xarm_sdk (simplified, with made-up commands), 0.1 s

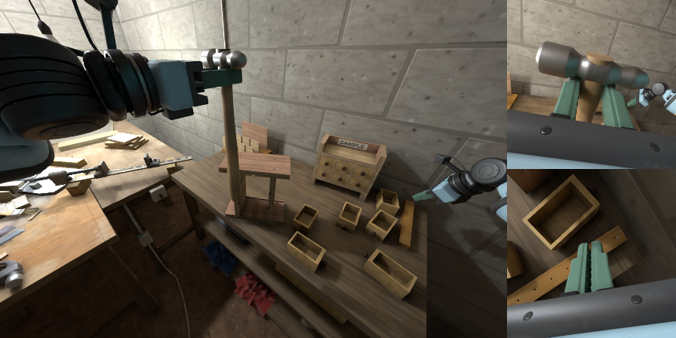R 594 -625 912, 51 4 -86, 39 -90 19, 3. L 518 12 1303, 63 -78 1, -78 -63 1, 25. Base. Head -4 35. Camera 200 -7 1334, 82 -6 -57, -7 -100 0
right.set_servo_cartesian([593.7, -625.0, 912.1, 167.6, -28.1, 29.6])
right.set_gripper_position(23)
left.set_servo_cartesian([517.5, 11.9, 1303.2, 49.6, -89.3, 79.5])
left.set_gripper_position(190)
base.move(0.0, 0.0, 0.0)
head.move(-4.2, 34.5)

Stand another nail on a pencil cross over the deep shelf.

right.set_servo_cartesian([590.7, -620.0, 917.2, 164.1, -25.7, 39.6])
right.set_gripper_position(0)
left.set_servo_cartesian([517.3, 11.9, 1304.1, 28.3, -89.2, 100.8])
left.set_gripper_position(0)
base.move(0.2, 0.1, 0.0)
head.move(-4.1, 34.5)
